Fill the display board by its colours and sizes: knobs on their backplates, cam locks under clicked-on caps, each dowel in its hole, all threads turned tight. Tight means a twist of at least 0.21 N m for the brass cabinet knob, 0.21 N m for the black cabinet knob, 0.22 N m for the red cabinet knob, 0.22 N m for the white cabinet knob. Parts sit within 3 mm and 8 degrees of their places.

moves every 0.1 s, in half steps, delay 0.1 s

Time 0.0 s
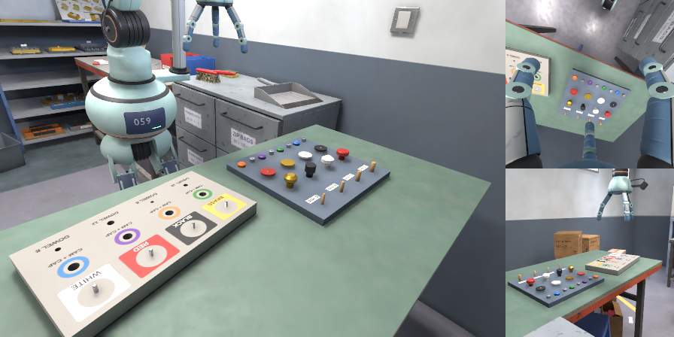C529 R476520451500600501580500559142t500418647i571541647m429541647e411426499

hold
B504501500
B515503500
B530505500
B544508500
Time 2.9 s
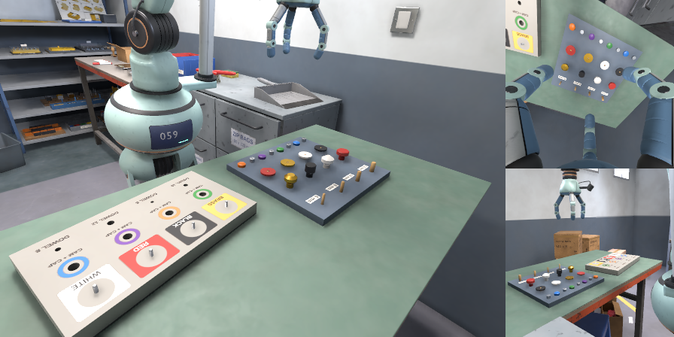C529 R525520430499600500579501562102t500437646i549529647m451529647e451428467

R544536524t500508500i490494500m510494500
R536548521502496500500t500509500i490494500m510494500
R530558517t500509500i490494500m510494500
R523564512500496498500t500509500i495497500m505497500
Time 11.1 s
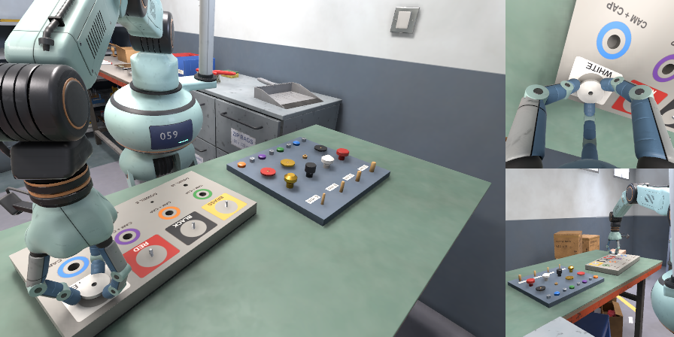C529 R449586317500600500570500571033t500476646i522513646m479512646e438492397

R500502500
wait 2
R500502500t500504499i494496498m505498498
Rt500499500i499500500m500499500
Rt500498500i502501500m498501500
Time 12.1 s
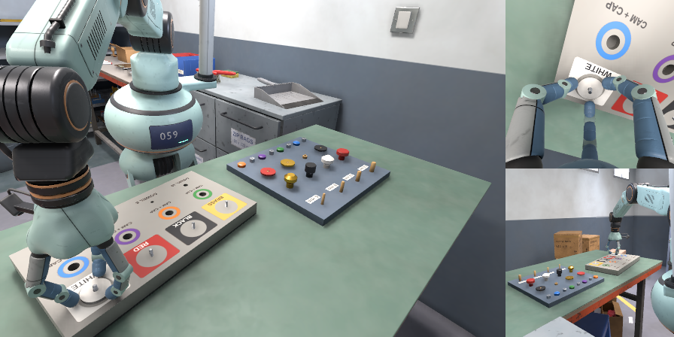C529 R450586318500600500570500571043t500470646i526515647m475514646e439490398

R548466570i501501500
R560478585
R562490591
R560496591
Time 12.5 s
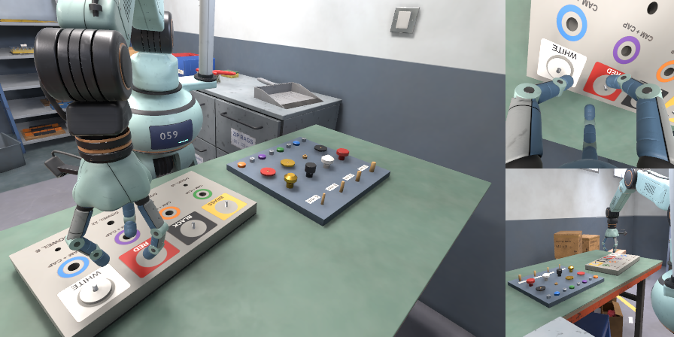C529 R459579332500600499570500571053t500465646i530517647m470517646e444473406

R562498591
R562500591
R562502591
R560500589
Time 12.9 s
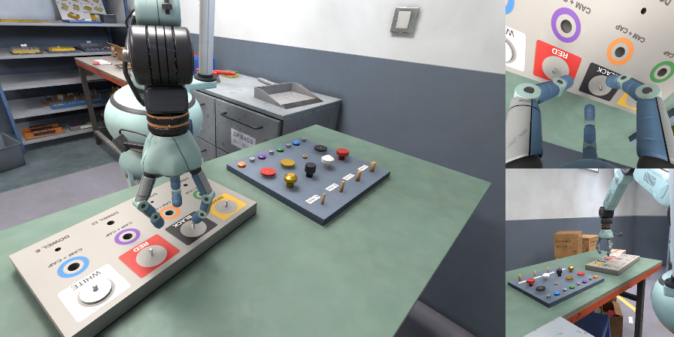C529 R473578352500600499570500571053t500465646i530517647m470517646e451460416

R560500589
R562500591
R562502591
R562502589
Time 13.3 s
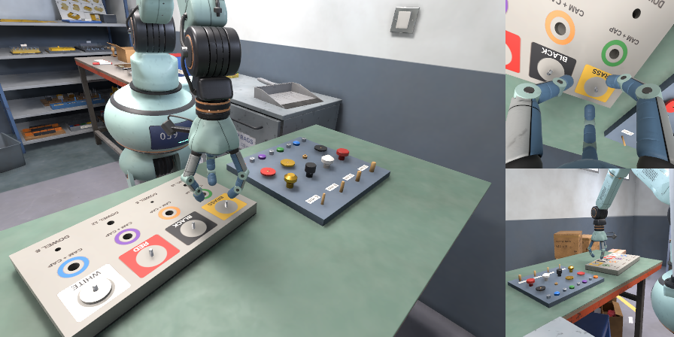C529 R486579372500600499570501571054t500465646i530517647m470517646e458453426

R562504589
R562508591
R562510591
R560514589
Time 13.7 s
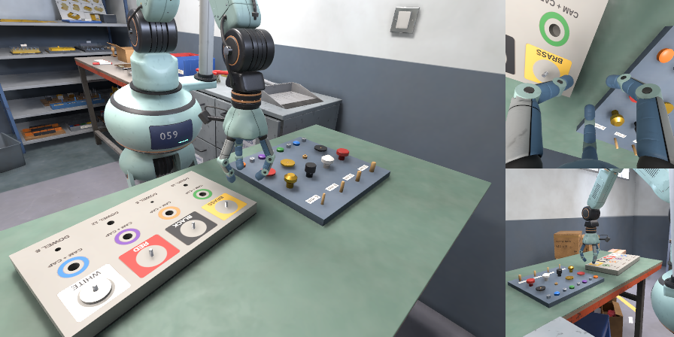C529 R500579392500600500570501571054t500465646i530517647m470517646e465449435

R553518582
R542520563
R528522540
R514514519
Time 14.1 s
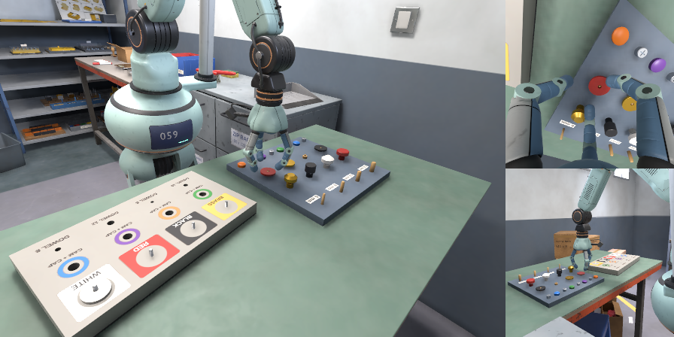C529 R511583409499600500570501571054t500465646i530517647m470517646e472449441

hold
hold
hold
R502512498t500505500i495497500m504498500
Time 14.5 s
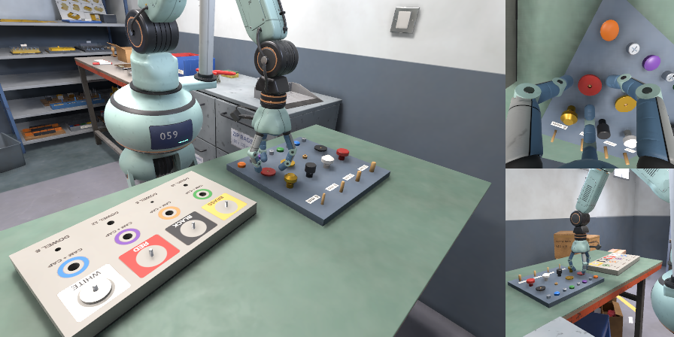C529 R513585412500600500570500571054t500465646i530517647m470517646e474450442

R502522500
R502522500t500505500m504498500
R500518500t500505500i495497500m504498500
R500512500t500505500i495497500m504498500
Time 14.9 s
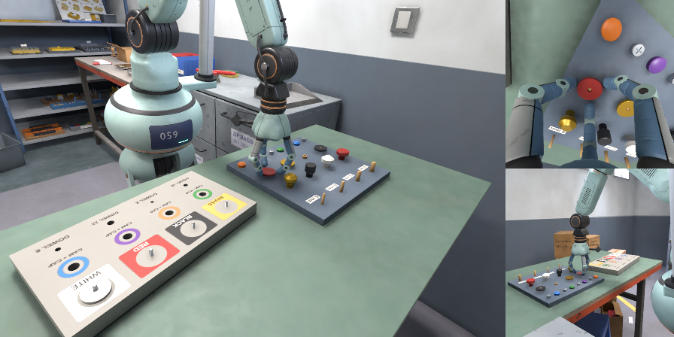C529 R513588412500600500570500571044t500470646i526515647m473516646e475452440

R500508500t500505500m504498500
Rt500505500i495497500m504498500
Rt500499500i499500500m504498500
Rt500502499i497498499m502499499
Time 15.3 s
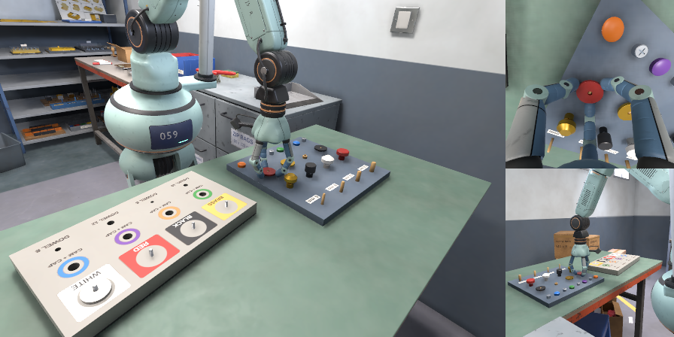C529 R513590412500600500570500571036t500474647i522513647m477514647e476453440

Rt500506497i493496497m506496497
Rt500510496i489494495m509494495
R500502498t500510497m510494496
R500498498
R500494500i489493496
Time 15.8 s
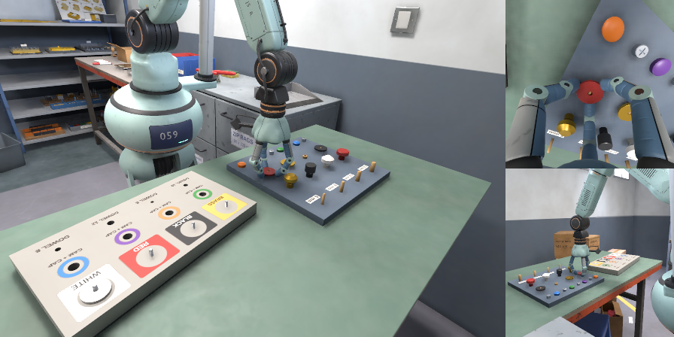C529 R513590412500600500570500571033t500475646i521512646m478512646e476454440

R500488500
R500482500m510495496
R498472496
R493464489
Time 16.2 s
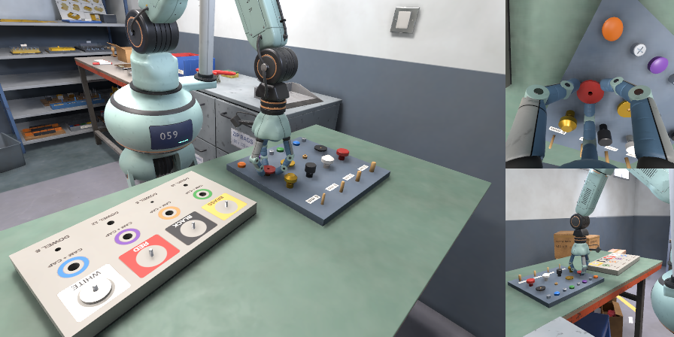C529 R513588412500600500570500571033t500476646i521513646m478512646e475452441

R477462464
R458462437
R447468422
R444478417
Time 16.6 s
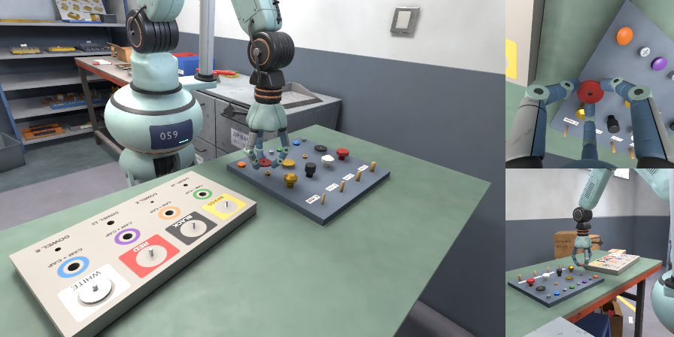C529 R508580404500600500570500571033t500476646i521513646m478512646e469448440

R444484417
R444488417
R444492415
R442496413
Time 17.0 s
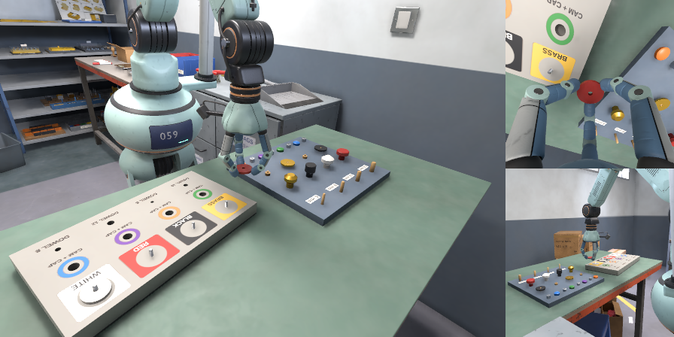C529 R496576386500600500570500571033t500476646i521513646m478512646e462449433

R442500415i490492495m511496496
R444502417
R442504415
R442506415
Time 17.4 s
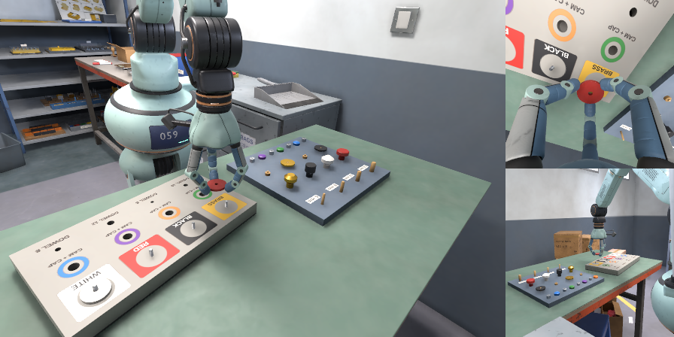C529 R484575367500600501570499571033t500476646i521512646m479513646e456454424

R442510415
R444514417
R447520420
R451524426
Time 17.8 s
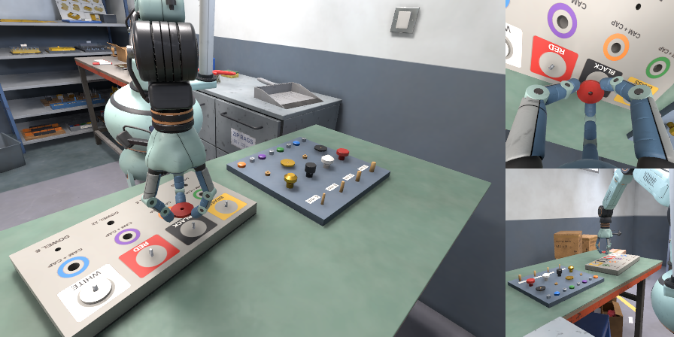C529 R471578348500600501570499571033t500476646i522512646m479513646e450463414

R465526447i488493495m509494497
R479526468
R491516485
R498506496
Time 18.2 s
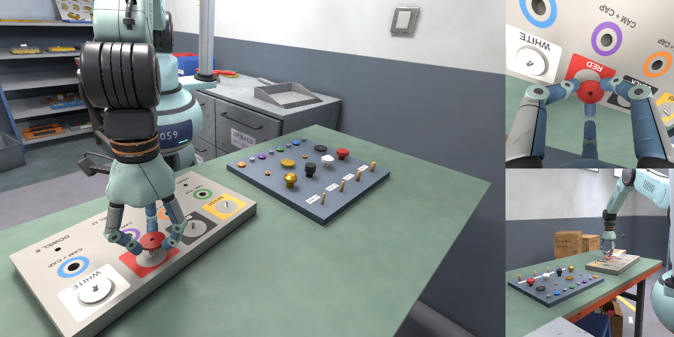C529 R463583336500600501570499571033t500476646i521512646m479513646e446473406

hold
hold
R500502500
R498506500
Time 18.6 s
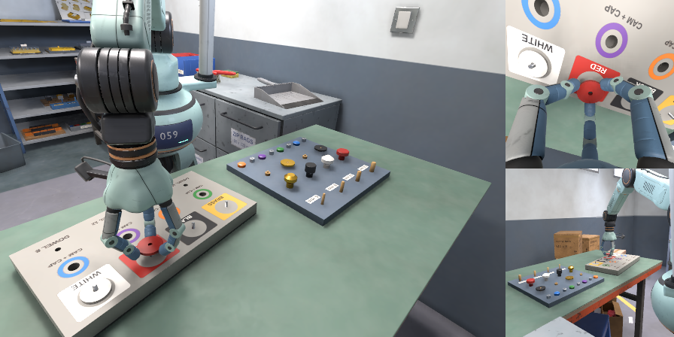C529 R463584335500600500570500571033t500476646i521512646m478513646e446473406

R498510500
R500512500
R500510500
R500506500
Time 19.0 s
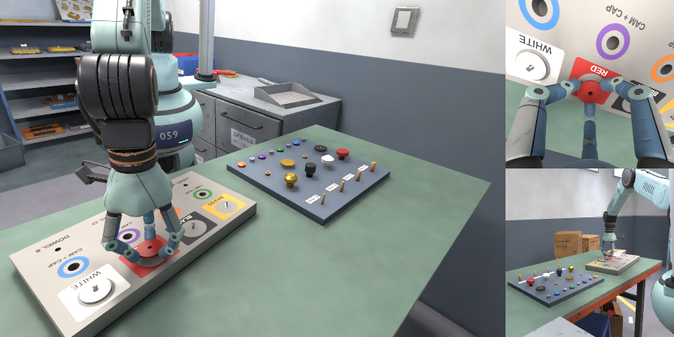C529 R463586335500600500570500571033t500476646i521512646m478513646e446474406

R500504500
hold
hold
hold
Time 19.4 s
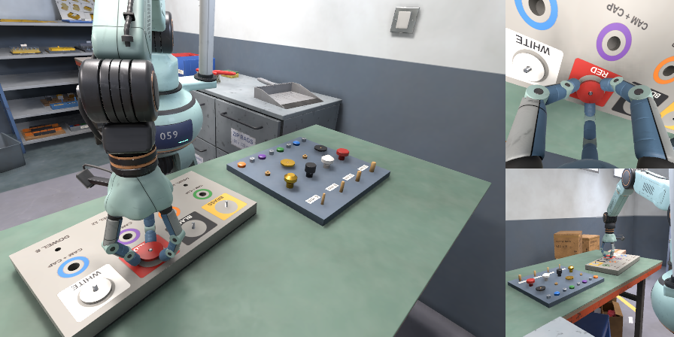C529 R463587335500600500570500571033t500476646i521512646m478513646e446475405

R500500500t500504499i494496498m505498498
R500502500t500499500i499500500m501500500
Rt500498500i502501500m498501500
R500498502t500496500i504502500m496502500
R507484509t500491500i509505500m492505500
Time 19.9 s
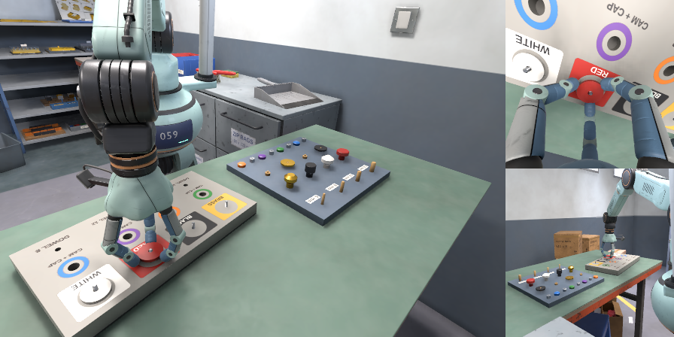C529 R463587335500600500570500571037t500473647i523513647m477514647e446475405

R518468521m493504500
R536462545i505503500
R554464568
R563474579
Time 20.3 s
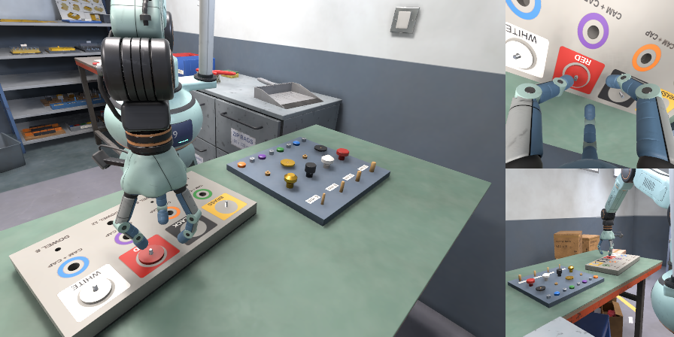C529 R468581342500600500570500571054t500465647i530517647m470518647e448469409

R568484584
R568492584
R568498586
R568500586
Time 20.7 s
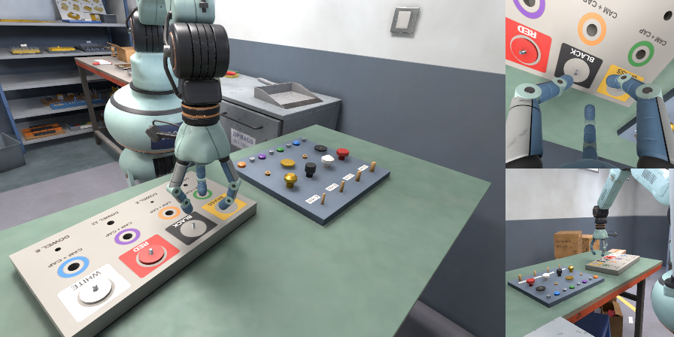C529 R483577361500600499570500571054t500465647i531518647m469518647e455458420

R568500584
R570500584
R570500586
R570500586
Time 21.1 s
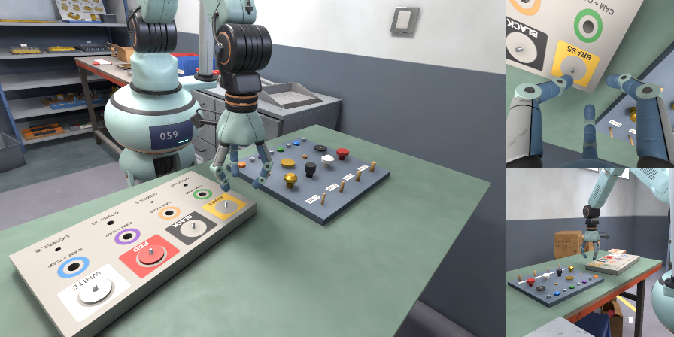C529 R498577380500600500570501571054t500465647i531518647m469518647e462453429

R570500586
R570500588
R570500588
R568500584
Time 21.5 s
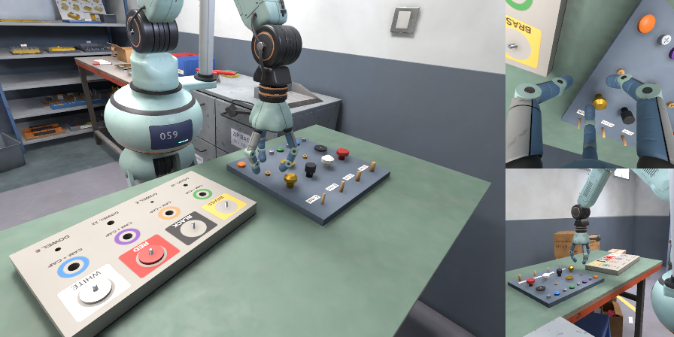C529 R513577399499600499570501571054t500465647i531518647m469518647e470450438

R568502584
R570502586
R570502586
R568504584
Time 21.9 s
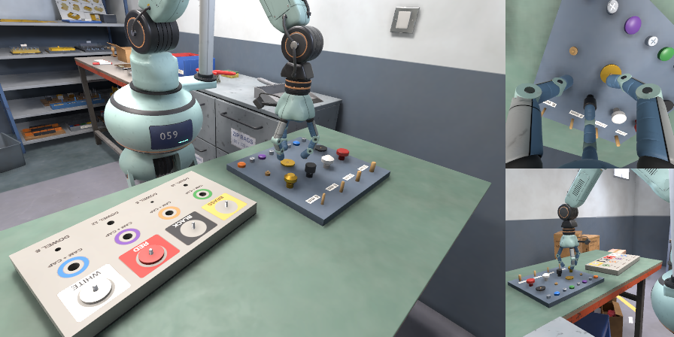C529 R528578418499600499570501571054t500465647i531518647m469518647e477450446

R568508586
R568510584
R568510584
R568516584
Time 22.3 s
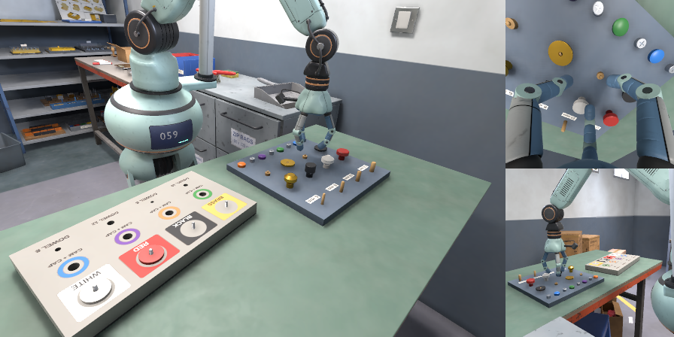C529 R541579435499600499570501571054t500465647i531518647m469518647e486453455

R563520579
R547522558
R529522538
R514514517
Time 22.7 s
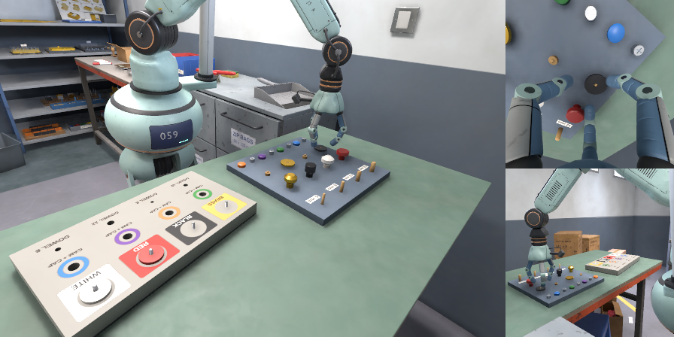C529 R555584452499600499570501571054t500465647i531518647m469518647e494459462

hold
R500500500
hold
R500502500t500506500i495497500m505497500
R498510500
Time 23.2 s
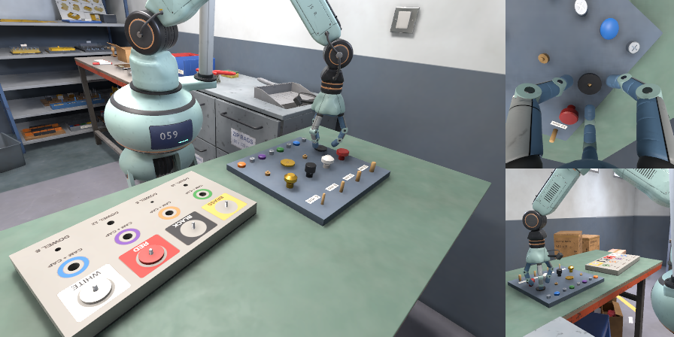C529 R556585453499600500570501571054t500465647i530517647m470518647e496460463

R498520500t500506500i495497500
R500524500500500498500t500506500i495497500m505497500
R500520498t500506500i495497500
R498512498t500506500i495497500m505497500
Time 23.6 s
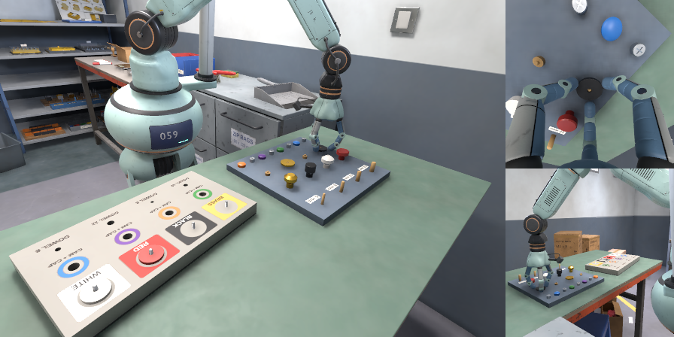C529 R556589453500600500570500571039t500473647i524514647m476514647e497462463

R500508500t500501500i498499500m505497500
Rt500502499i498499499m501499499
Rt500506498i493497498m505497498
Rt500510497i489494496m509495496
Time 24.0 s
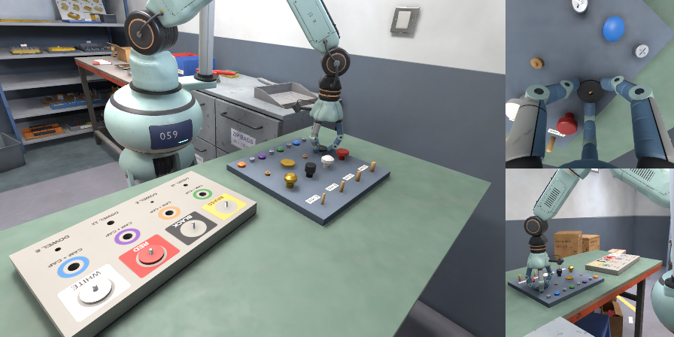C529 R556590453500600500570500571035t500475647i523513647m478513647e498463463

Rt500511496i487493495m511494495
hold
hold
R500500500
R500496500
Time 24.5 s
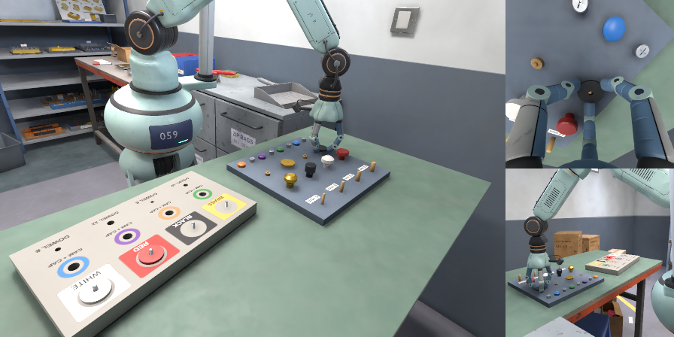C529 R556590453500600500570500571033t500477647i522513647m479512646e498463463

R500490502
R500482500
R498470496
R491462489i489492495m511496496
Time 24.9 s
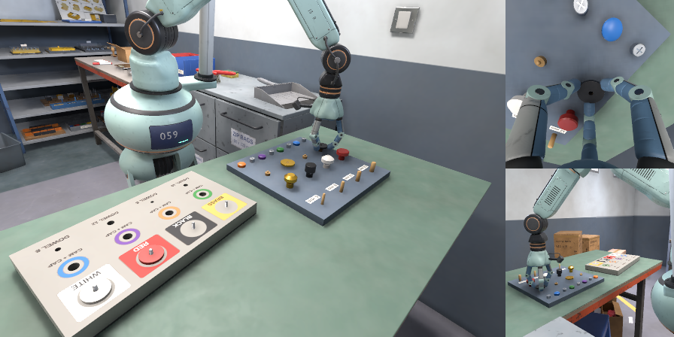C529 R556587453500600500570500571033t500477647i522513647m478512646e497462463

R473460466
R453462442
R439472425
R437484419
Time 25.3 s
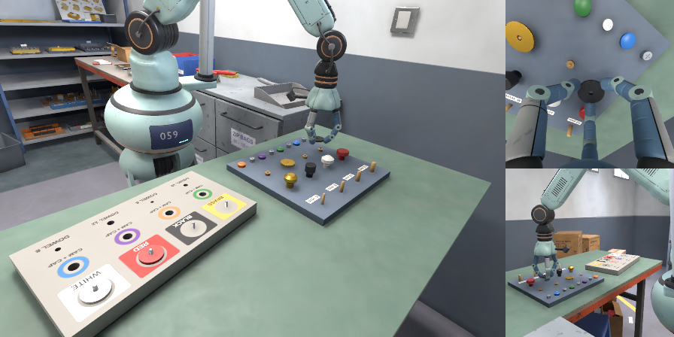C529 R548579444501600500570500571033t500477647i522513647m479512646e490455460

R437494419500500502500
R435500419
R435500417
R435500419
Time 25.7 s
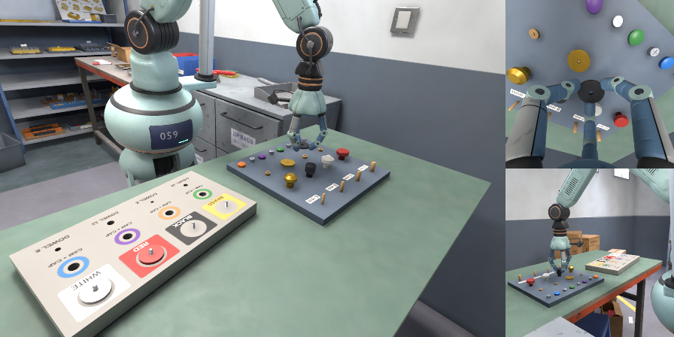C529 R534578426500600500570499571033t500477647i522513647m479512646e482451452

R435500419
R435500419
R435500419
R437500419
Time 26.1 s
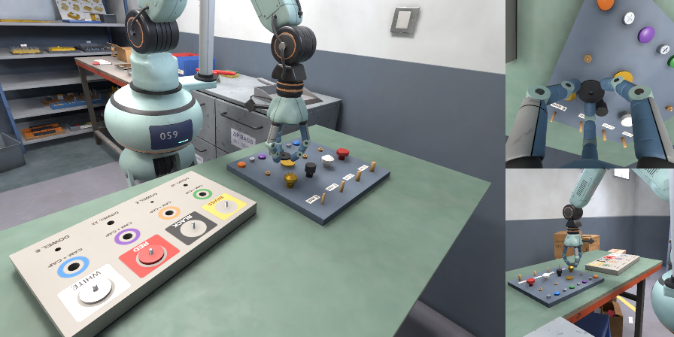C529 R520578408501600501570499571033t500477647i522513647m479512646e475450444

R435498417
R435500419
R435500419
R435500417
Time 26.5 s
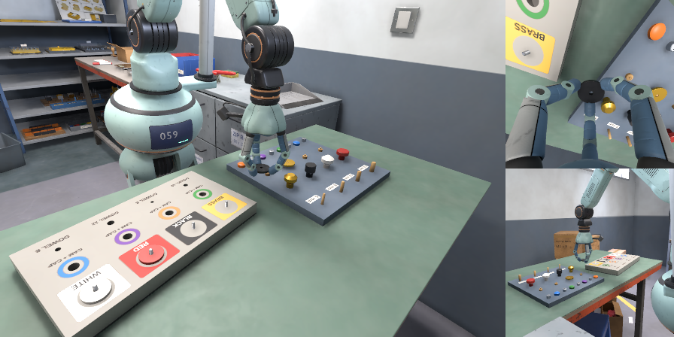C529 R508578393501600501570499571033t500477647i522513647m479512646e468450436

R437500419
R437500421
R435500419498500502500
R435504419
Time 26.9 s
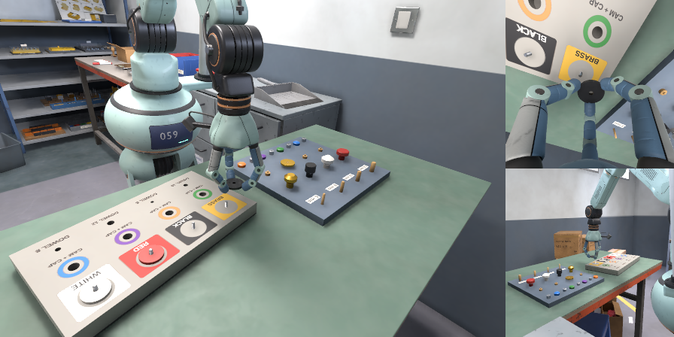C529 R493578374501600501570499571033t500477647i522513647m479512646e461453427

R439512421
R444520429
R457526448
R475526470
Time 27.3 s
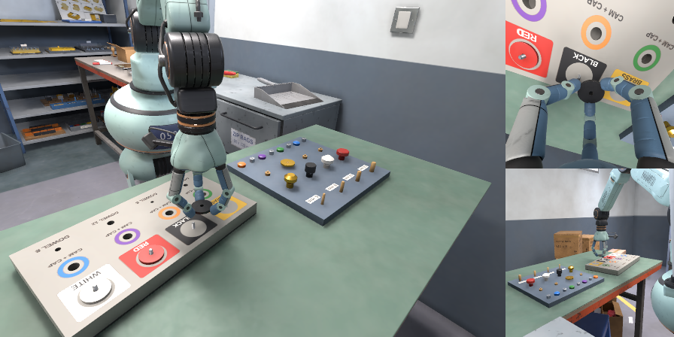C529 R479581356500600500570500571033t500477647i522513647m479512646e455460418

R489516487
hold
R500500500
hold
hold
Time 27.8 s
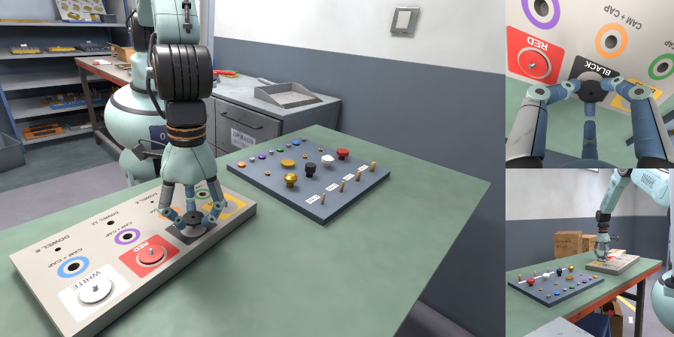C529 R476584353500600500570500571033t500477647i522513647m479512646e454464415

R500502498
R498504498
R498506498
R500506500
R500506500
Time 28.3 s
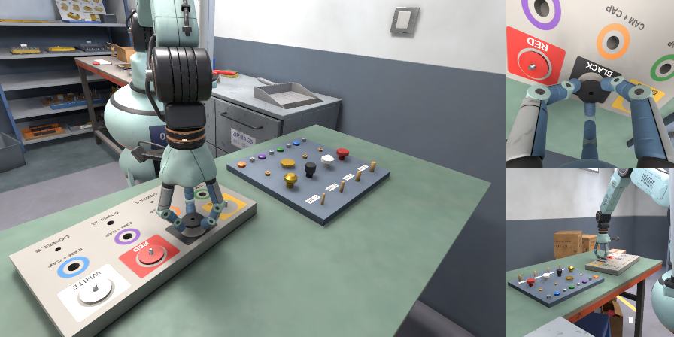C529 R476585353500600500570500571033t500477647i522513647m479512646e454464414

R500508500
R500508500
R500506500
R500504500m511497496
